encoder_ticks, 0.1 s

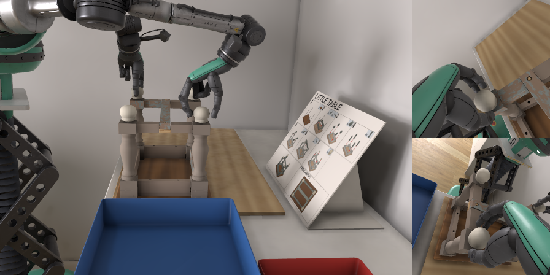R joints 105 58 -113 60 125 -110 -140, 437 -437 253, 1 -1 -100, -78 62 -1, 43, tips 15 17 125, 24 75 125, 7 76 126, -10 40 62, -21 39 55. L joints 100 -11 -98 82 85 -116 159, 375 -98 252, 0 -1 -100, -36 -93 1, 44, tips 16 -17 125, 24 -76 126, 6 -75 125, -10 -40 61, -21 -39 55. Torso joints 323. Base. Camera 25 -1293 459, 43 86 -27, 90 -44 4
3240,2710,759,2725,3468,791,458,43,15,17,125,24,75,125,7,76,126,-10,40,62,-21,39,55,3180,1924,929,2983,3016,729,3855,44,16,-17,125,24,-76,126,6,-75,125,-10,-40,61,-21,-39,55,323,0,0,2048

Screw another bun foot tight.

3238,2706,759,2720,3467,787,454,42,15,17,125,24,75,125,7,76,126,-10,40,64,-21,39,57,3180,1924,930,2982,3015,728,3851,43,15,-18,124,24,-76,126,6,-76,125,-10,-40,65,-21,-39,57,323,0,0,2048
